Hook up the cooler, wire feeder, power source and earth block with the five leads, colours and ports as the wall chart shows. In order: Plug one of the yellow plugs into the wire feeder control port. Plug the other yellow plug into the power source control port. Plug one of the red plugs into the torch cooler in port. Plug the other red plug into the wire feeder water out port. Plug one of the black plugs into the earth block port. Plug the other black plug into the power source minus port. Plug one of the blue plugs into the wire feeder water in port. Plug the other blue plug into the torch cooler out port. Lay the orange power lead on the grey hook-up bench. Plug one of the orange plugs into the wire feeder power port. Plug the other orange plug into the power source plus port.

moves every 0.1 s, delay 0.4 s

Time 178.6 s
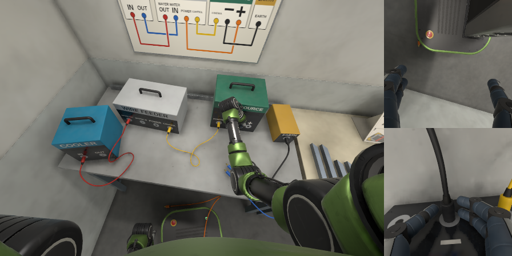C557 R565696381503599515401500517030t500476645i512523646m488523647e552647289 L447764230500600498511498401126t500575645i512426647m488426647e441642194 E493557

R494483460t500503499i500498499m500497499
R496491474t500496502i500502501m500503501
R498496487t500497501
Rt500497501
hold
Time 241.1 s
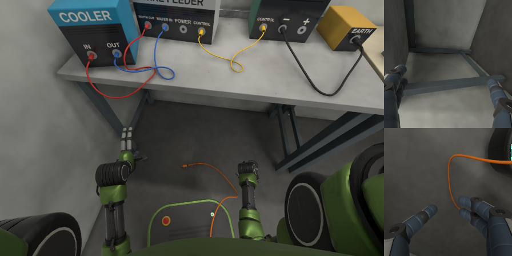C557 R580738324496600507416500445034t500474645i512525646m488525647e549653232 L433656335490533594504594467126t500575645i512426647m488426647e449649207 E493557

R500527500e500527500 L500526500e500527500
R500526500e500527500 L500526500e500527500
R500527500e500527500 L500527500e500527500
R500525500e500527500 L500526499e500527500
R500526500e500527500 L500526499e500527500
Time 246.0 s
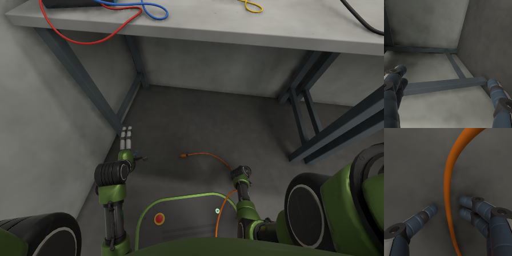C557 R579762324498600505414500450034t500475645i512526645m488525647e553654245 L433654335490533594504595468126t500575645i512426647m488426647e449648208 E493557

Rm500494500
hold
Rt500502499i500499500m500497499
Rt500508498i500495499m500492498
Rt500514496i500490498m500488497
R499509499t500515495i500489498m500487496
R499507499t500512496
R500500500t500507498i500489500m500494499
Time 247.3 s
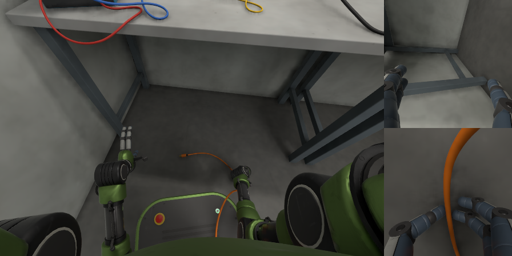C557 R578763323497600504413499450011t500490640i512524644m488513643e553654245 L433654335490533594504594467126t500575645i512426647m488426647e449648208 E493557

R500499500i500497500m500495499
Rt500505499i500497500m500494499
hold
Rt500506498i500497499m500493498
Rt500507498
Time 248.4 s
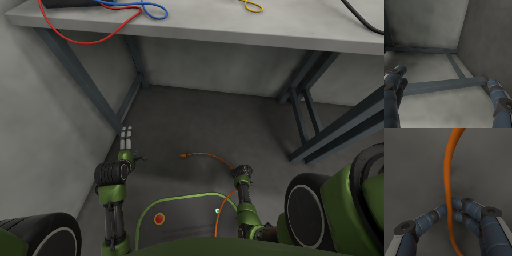C557 R578757323497600505414500450000t500493642i512510644m488510645e552653241 L433654335490533594504594467126t500575645i512426647m488426647e448648208 E493557

R493446496
R493445496m500490497
R493446496i500495498
R494449497t500509496
R495459497m500489496
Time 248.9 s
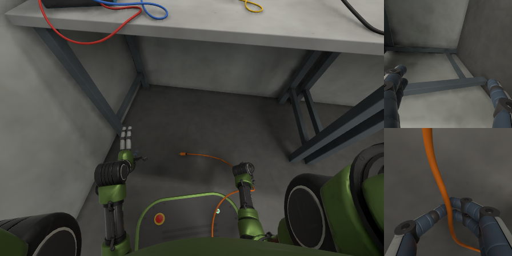C557 R576741322498600505414501450000t500493642i512508644m488510645e551652232 L433654335490533594504594467126t500575645i512426647m488426647e448648208 E493557

R497474499
hold
hold
L500499500
hold
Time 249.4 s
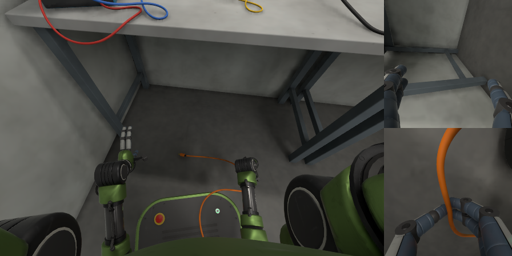C557 R574718320498600505414501450000t500493643i512508644m488511646e551649224 L433654335490533594504594467126t500575645i512426647m488426647e448648208 E493557

hold
hold
R500498499 L500499500
R500495499e500496499 L500496500e500496500
R500491499e500491499 L500491500e500491500
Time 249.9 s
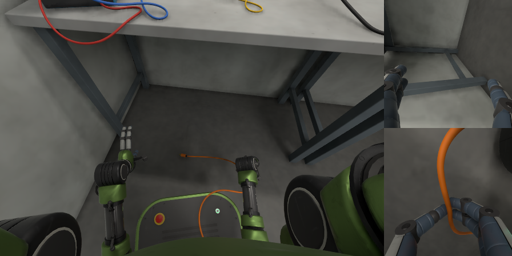C557 R573717320497600505414500450000t500493643i512508644m488511646e551649224 L433654335490533594504594467126t500575645i512426647m488426647e448648208 E493557

R500487500e500486500 L500487499e500486499
R500483500e500482500 L500483499e500482499
R500479500e500479500 L500479499e500478499
R500475500e500475500 L500474500e500476500
R500471500e500474500 L500471500e500474501
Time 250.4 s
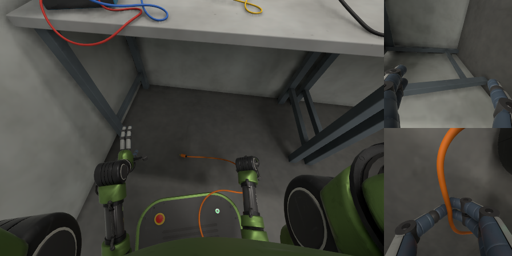C557 R573716320497600505414500450000t500493643i512508644m488511646e551650224 L433654335490533594504594467126t500575645i512426647m488426647e448649208 E493557

R500467500e500473499 L500467500e500474503
R500468500e500473499 L500468500e500474502
R500471500e500473499 L500471500e500474501
R500473500e500473500 L500474500e500474500
R500474500e500474500 L500474500e500473500
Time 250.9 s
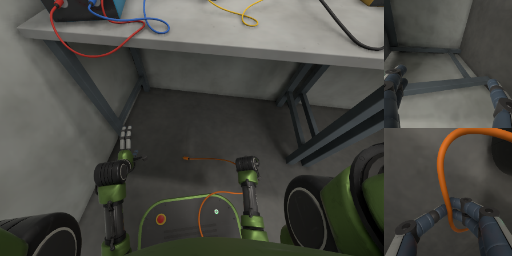C557 R573716320497600505414500450000t500493643i512508644m488511646e551649224 L433653335490533594504594467126t500575645i512426647m488426647e448648208 E493557

R500473500e500473500 L500473500e500473500
R500473500e500473500 L500473500e500473500
R500472500e500473500 L500472500e500473500
R500471500e500473500 L500472499e500473500
R500472500e500473500 L500472499e500473500
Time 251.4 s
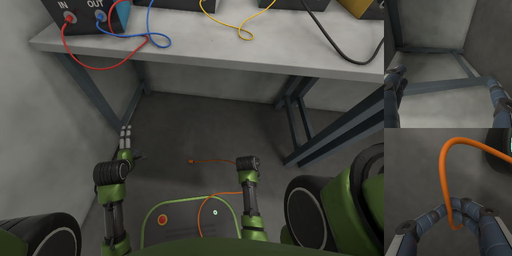C557 R573715320497600505414500450000t500493643i512508644m488511646e551650224 L433652335490533594504594467126t500575645i512426647m488426647e448649208 E493557

R500474500e500473500 L500474499e500473499
R500473500e500473500 L500473500e500473500
R500473500e500473500 L500473500e500473500
R500473500e500473500 L500473500e500473500
R500473500e499473499 L500473500e500473500
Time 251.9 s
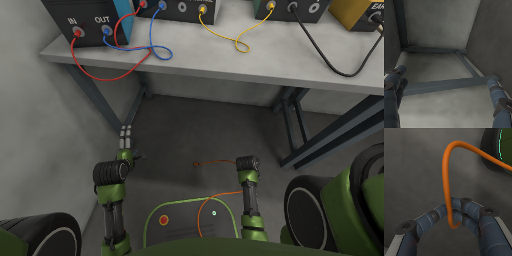C557 R573715320497600505414500450000t500493643i512508644m488510646e551650223 L433652335490533594504594467126t500575645i512426647m488426647e448649208 E493557

R500473500e499473499 L500473500e500473500
R500473500e499473499 L500473500e500473500
R500472500e500473499 L500473500e500473500
R500473500e500473499 L500473499e500473499
R500472500e500473499 L500472499e500473500
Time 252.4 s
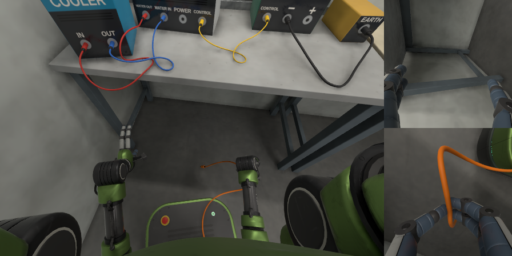C557 R573715320497600505414500450000t500493643i512509644m488510646e551650224 L433652335490533594504594467126t500575645i512426647m488426647e448649208 E493557

R500473499e499473499 L500473499e500473499
R500472499e499473499 L500473500e500473500
R500472499e499473499 L500473500e500473500
R500472500e500473500 L500472500e500473500
R500473500e500473500 L500473500e500473500
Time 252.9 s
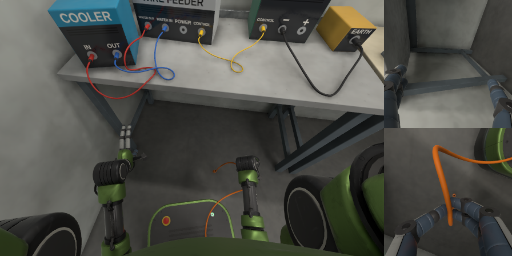C557 R573715320497600505414500450000t500493643i512509644m488511646e551650224 L433652335490533594504594467126t500575645i512426647m488426647e448649208 E493557

R500473500e500473500 L500473500e500473500
R500473500e500473500 L500473499e500473500
R500472500e499473500 L500473499e500473500
R500473500e499473500 L500473499e500473499
R500473500e499473500 L500473500e500473500
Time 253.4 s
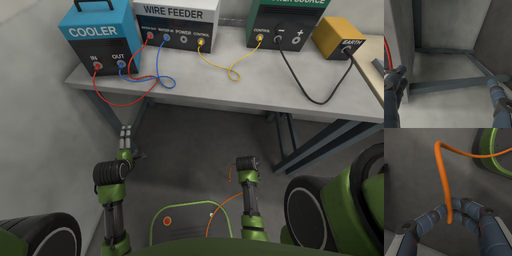C557 R573715320497600505414500450000t500494642i512508644m488511646e551649223 L433652335490533594504594467126t500575645i512426647m488426647e448648208 E493557

R500473500e500473500 L500473500e500473500
R500472500e500473499 L500473500e500473500
R500473500e500473499 L500474499e500473499
R500476500e500473500 L500477499e500473498
R500481499e500475500 L500481499e501474497
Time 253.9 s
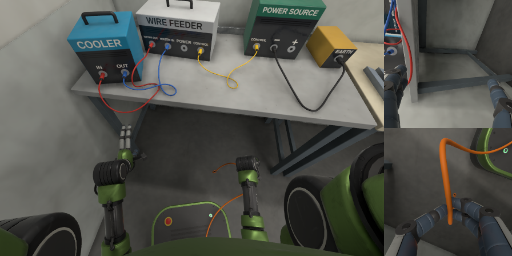C557 R573715320497600505414500450000t500494642i512509644m488511646e551649224 L433652335490533594504594467126t500575645i512426647m488426647e448648208 E493557

R500485499e500481500 L500485500e500480498
R500490499e499487500 L500490500e500487499
R500494500 L500494500
hold
hold
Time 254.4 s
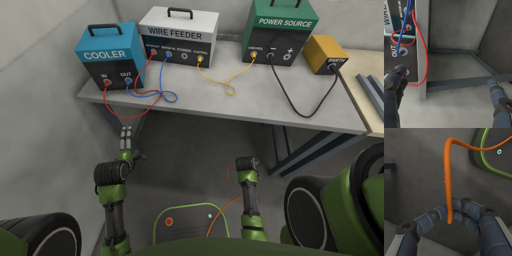C557 R573716320497600505414500450000t500494642i512509644m488510646e551650224 L433654335490533594504594467126t500575645i512426647m488426647e448649208 E493557

hold
hold
L500499499
hold
hold
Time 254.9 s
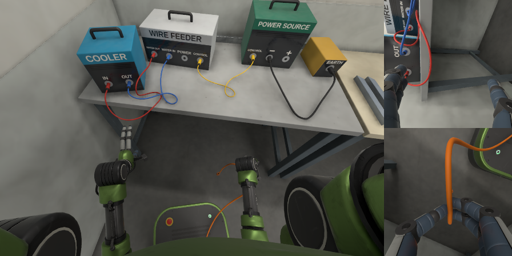C557 R573717320497600505414500450000t500494642i512509644m488510646e551649224 L433654335490533594504594467126t500575645i512426647m488426647e448648208 E493557

hold
hold
hold
hold
hold
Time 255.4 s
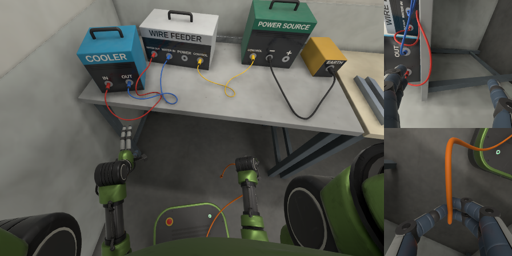C557 R573717320497600505414500450000t500494642i512509644m488510646e551649224 L433654335490533594504594467126t500575645i512426647m488426647e448648208 E493557

hold
hold
hold
hold
hold
